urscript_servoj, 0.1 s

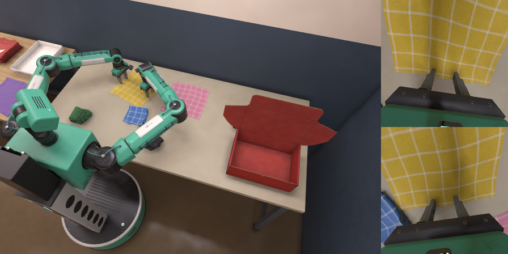R joints 98 36 -98 88 97 -86 -24, 652 -189 837, 0 1 -100, 97 -25 -1, 45. L joints 101 11 -106 66 106 -82 -52, 706 31 837, -1 0 -100, -97 24 1, 45. Torso joints 462. Base. Camera -249 -738 2019, 52 15 -84, 30 -95 1
servoj([1.7152, 0.6248, -1.7187, 1.5374, 1.6977, -1.5025, -0.4154]) # right
rq_move(151) # right
servoj([1.7637, 0.1947, -1.8491, 1.1432, 1.8460, -1.4357, -0.9091]) # left
rq_move(151) # left
set_torso([0.462])
set_base([0.000, 0.000, 0.0000])

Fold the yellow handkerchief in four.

servoj([1.7016, 0.6237, -1.7211, 1.5336, 1.6897, -1.4923, -0.4190]) # right
servoj([1.7513, 0.1919, -1.8508, 1.1385, 1.8384, -1.4286, -0.9100]) # left
set_base([0.000, 0.000, -0.0001])
